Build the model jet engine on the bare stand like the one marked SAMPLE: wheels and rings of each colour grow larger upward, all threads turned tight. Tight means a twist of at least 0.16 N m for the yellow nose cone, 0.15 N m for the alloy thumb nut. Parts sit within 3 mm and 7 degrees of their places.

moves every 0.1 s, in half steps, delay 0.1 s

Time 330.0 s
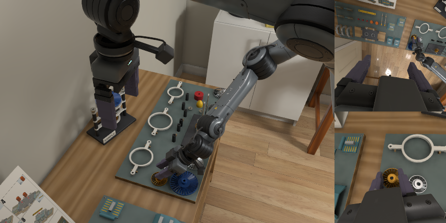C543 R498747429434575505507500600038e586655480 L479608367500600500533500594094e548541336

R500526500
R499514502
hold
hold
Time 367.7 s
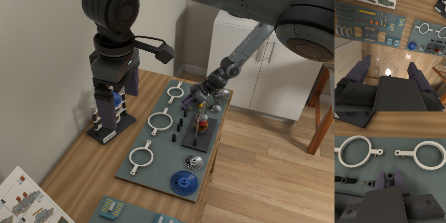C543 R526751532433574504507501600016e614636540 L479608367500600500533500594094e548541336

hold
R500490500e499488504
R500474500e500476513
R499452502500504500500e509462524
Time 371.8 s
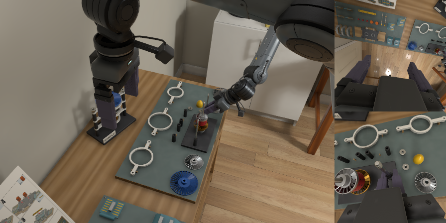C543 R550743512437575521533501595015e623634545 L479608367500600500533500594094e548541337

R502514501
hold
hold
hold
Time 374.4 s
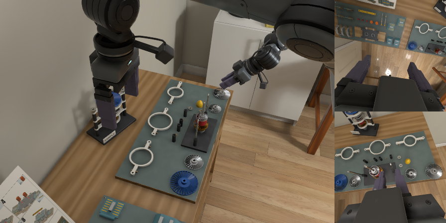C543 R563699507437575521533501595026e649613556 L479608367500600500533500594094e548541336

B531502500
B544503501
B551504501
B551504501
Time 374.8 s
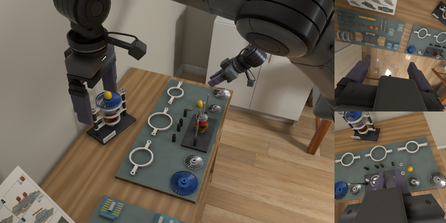C543 R548699511437575521533501595026e637613559 L465609371500600500533500594094e536541339

B545504500
B533503500
B517501500
hold
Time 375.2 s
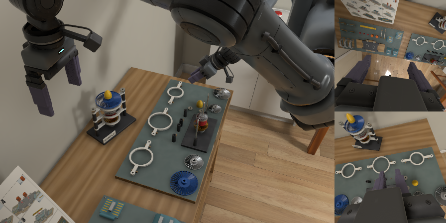C543 R530699516437574521532501595026e617613564 L447608375500600500533500594094e516541344

hold
hold
hold
hold
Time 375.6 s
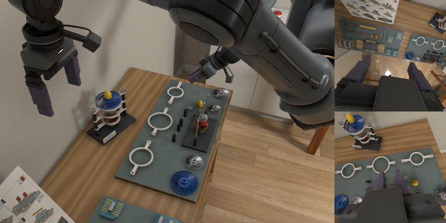C543 R531699516437575521532501595026e616613564 L447608375500600500533500594094e516541345

R498504506501496498500
R496510513504490495500
R494518523505482491500
R494526532506474487500
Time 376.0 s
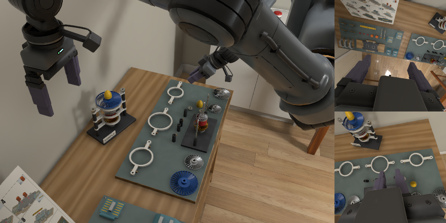C543 R530701518438576519527498596026e617612564 L447608375500600500533500594094e516541344

R494528538507470485500
R493528540507470485500
R493530542508470484500
R493530542508470484500
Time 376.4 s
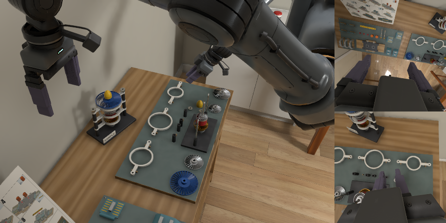C543 R529707526443582510504491600026e619610565 L447608375500600500533500594094e516541345

R493528540508470484500
R493528540508468484500
R493528542507468485500
R494530542507470485500
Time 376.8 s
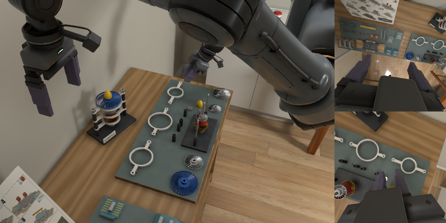C543 R527714536453588502478487597026e616609565 L447608375500600500533500594094e516541345

R494530542509470484500
R493528542509470484500e461498498
R494528542508470484500e459496497
R494528544507470485500
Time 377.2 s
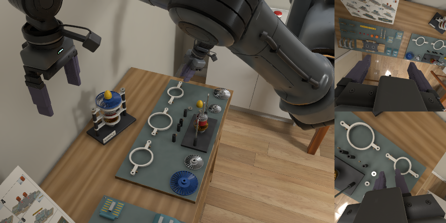C543 R526720545463593497455485588026e609609565 L447608375500600500533500594094e516541344

R494528542507470485500
R494528542509470484500
R494528544509470484500
R494528542508470484500
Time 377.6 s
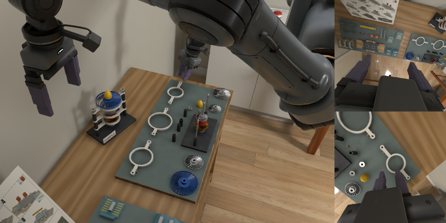C543 R525727555476597495433487573026e600610563 L447608375500600500533500594094e516541345

R494528542508470484500
R494528544509470486500
R496530545509470486500
R496530543509470484500
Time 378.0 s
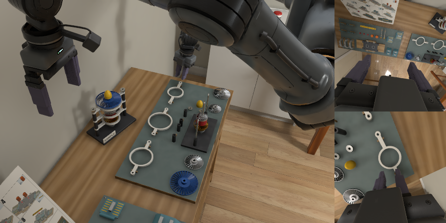C543 R523733565488599497417492555026e588613559 L447608375500600500533500594094e516541345

R494528538507472485500
R493524534506474487500
R498520525507482492500
R498514512504490495500
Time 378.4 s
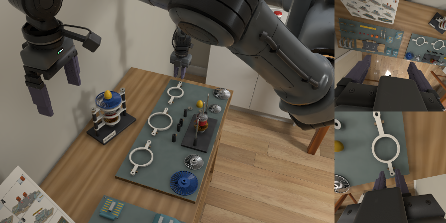C543 R522739573499600501407499536026e575618552 L447608375500600500533500594094e516541345

R501506504
hold
hold
hold
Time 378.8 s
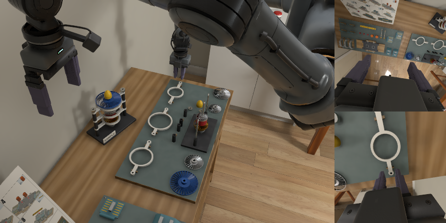C543 R522740574500600502406500533026e573620550 L447608375500600500533500594094e516541345

R501524498
R503548499
R503556497
R500548500
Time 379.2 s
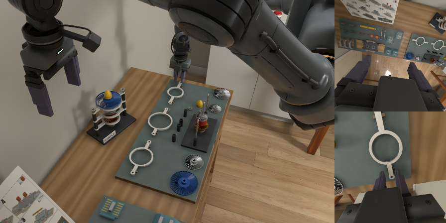C543 R523747574501600501406500533026e571624548 L447608375500600500533500594094e516541345

R500538500
R501528498
R502514501
hold
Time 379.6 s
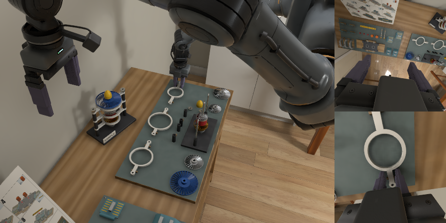C543 R523755573501600501406500533026e569633542 L447608375500600500533500594094e516541345

R499500502
hold
hold
R500500500500500500474
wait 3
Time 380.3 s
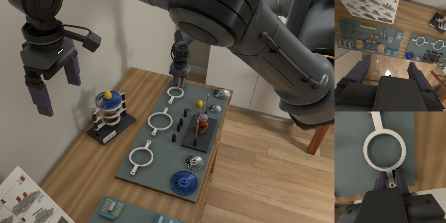C543 R523755574500600502406500533026e568633541 L447608375500600500533500594094e516541345

hold
hold
R500496500
R501480498
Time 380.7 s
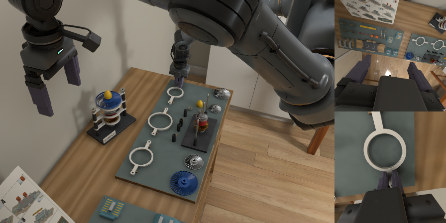C543 R523755574500600502406500533012e568633541 L447608375500600500533500594094e516541345

R502462494
R510450476
R521444448
R528440429
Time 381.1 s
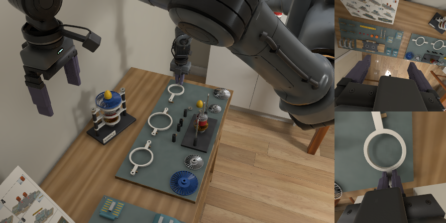C543 R524748571500600502406499533012e573625548 L447608375500600500533500594094e516541344

R528436421
R531436418
R532436416
R532438416
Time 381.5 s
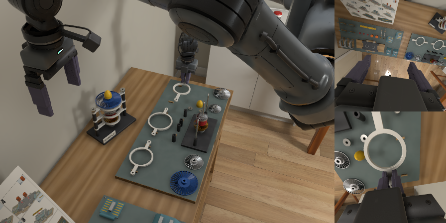C543 R530734554500600502406499533012e584613558 L447608375500600500533500594094e516541344

R531436418
R531436418e514468509
R531436418
R531438418
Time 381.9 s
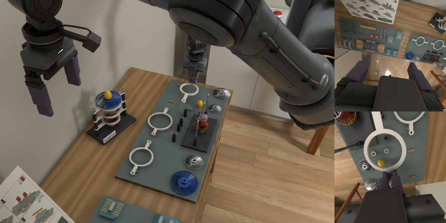C543 R537719536500600502406499533012e590606561 L447608375500600500533500594094e516541344

R532442416
R533450412
R533462414
R528500429
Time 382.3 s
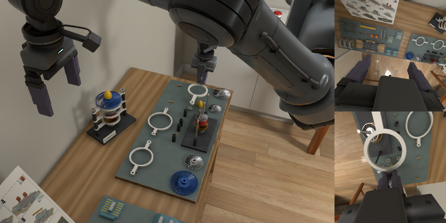C543 R544706517500600502406499534012e590602561 L447608375500600500533500594094e516541344

R519536449
R512548470e471524484
R506540489500498500500
R501522498
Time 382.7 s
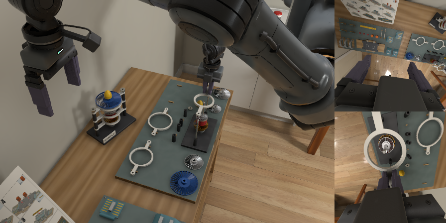C543 R549710505501600502406500533012e583606558 L447608375500600500533500594094e516541345

R500508500
hold
hold
hold
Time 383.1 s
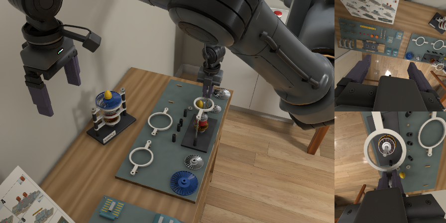C543 R549713505500600502405500533012e582607558 L447608375500600500533500594094e516541344

R500502500
R500506500
R502510501
R502512501
R500512500
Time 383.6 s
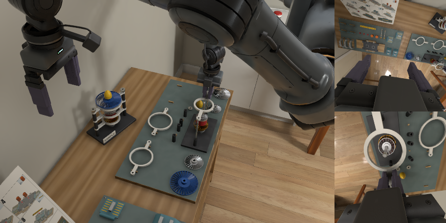C543 R549715505500600502405500533012e582608558 L447608375500600500533500594094e516541344

R498512499
R500510500
R500510500
R500510500
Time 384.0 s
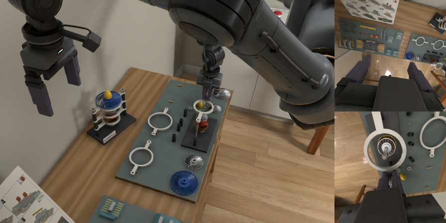C543 R549718505500600502405500533012e581609557 L447608375500600500533500594094e516541344

R500506500
hold
hold
R500514500
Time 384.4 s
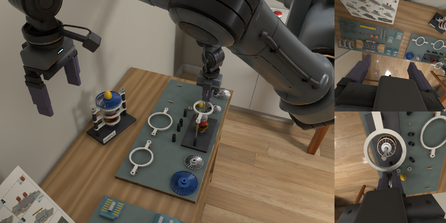C543 R549719505500600502405500533012e581610557 L447608375500600500533500594094e516541344

R500528500
R500532500498500499500
R500532500
R500532500
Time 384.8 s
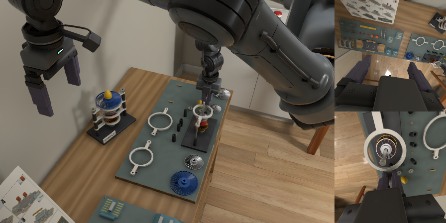C543 R549725505501600501406500533012e581613556 L447608375500600500533500594094e516541344

R500532500
R500530500
R500532500e490512492
R500532500
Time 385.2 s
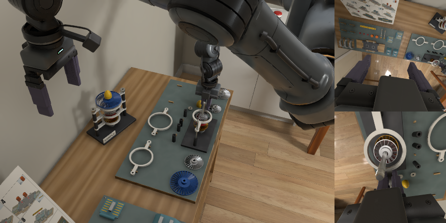C543 R549732505501600501406501533012e580617555 L447608375500600500533500594094e516541344

R500530500
R500532500
R500532500
R500528500
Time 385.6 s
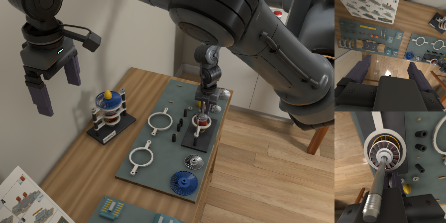C543 R549739505501600501406500533012e578621553 L447608375500600500533500594094e516541345

R500522500500500500511
R500512500
R500504500
hold
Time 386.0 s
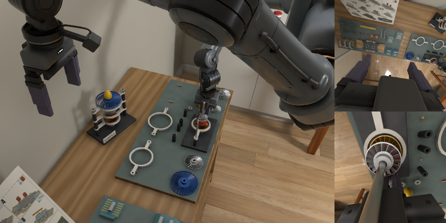C543 R549743505501600501405501533016e577624552 L447608375500600500533500594094e516541345

hold
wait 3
R500478500
R500456500
R498444499
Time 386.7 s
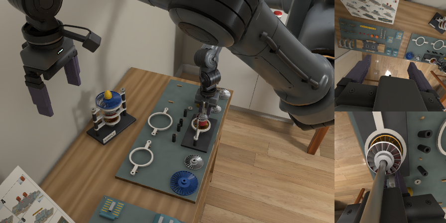C543 R549741505501600501405501533023e578623552 L447608375500600500533500594094e516541345

R497440497500502500504e503464511
R489444496500508500500
R474454496500514500500
R449476487500522500500
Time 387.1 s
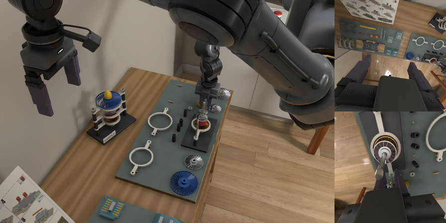C543 R548728504500600501406500535023e579615555 L447608375500600500533500594094e516541344

R423498479500530500500
R413516469498534499500
R416526462498536499500
R423532453500536500500e436530439
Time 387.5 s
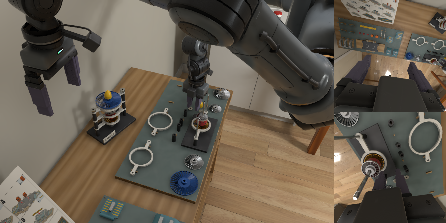C543 R532727500501600500416500554027e570617549 L447608375500600500533500594094e516541345

R430536445500536500500e440532434
R444536435499534502500
R463536433499532502500
R482528446499524502500
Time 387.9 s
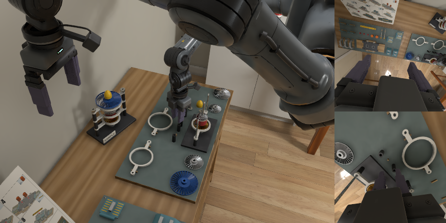C543 R517735488501600500434501575027e557625535 L447608375500600500533500594094e516541345

R495520465499516502500
R501510484500508500500
hold
hold
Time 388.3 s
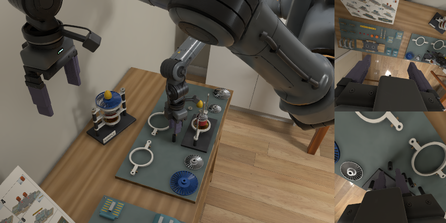C543 R515739479501600500445501584027e554630528 L447608375500600500533500594094e516541345

hold
R500516500
R498534499
R500540500
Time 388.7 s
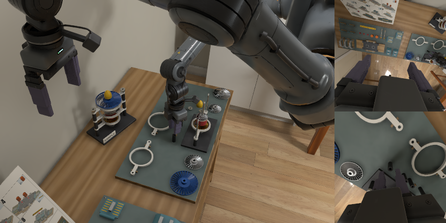C543 R515741480500600500445501584027e554631528 L447608375500600500533500594094e516541344

R500538500
R499530502
R500522500
hold
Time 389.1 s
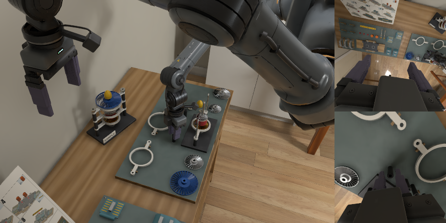C543 R514749479501600500445501584027e554636524 L447608375500600500533500594094e516541345

hold
R500500500
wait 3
R500500500500500500473
hold
hold
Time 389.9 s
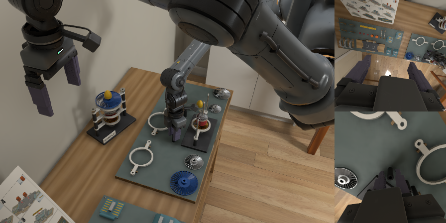C543 R514750479500600500445501584027e554636524 L447608375500600500533500594094e516541344

hold
hold
hold
R500490500e496488505
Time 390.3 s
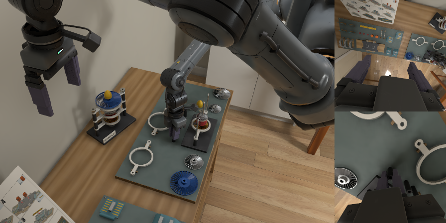C543 R514750480500600500445501584015e554636524 L447608375500600500533500594094e516541344

R500470500
R500446500500502500500
R504424499
R509408497500502500500
